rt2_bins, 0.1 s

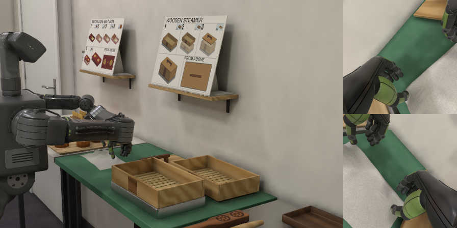R 479 184 45, 2 0 -100, 95 30 2, 34, tips 15 22 125, 21 72 125, 4 71 125, -12 72 122, -27 74 109. L 513 361 48, -3 0 -100, -98 22 3, 34, tips 15 -22 124, 21 -71 125, 4 -71 125, -12 -72 122, -27 -74 109. Base. Camera -255 -1574 597, 49 85 -19, 87 -50 0

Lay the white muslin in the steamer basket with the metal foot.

0 136 129 129 127 130 128 164 128 128 128 128 128 128 128 128 128 128 128 128 128 128 128 128 128 128 128 128 128 164 128 128 128 128 128 128 128 128 128 128 128 128 128 128 128 128 128 128
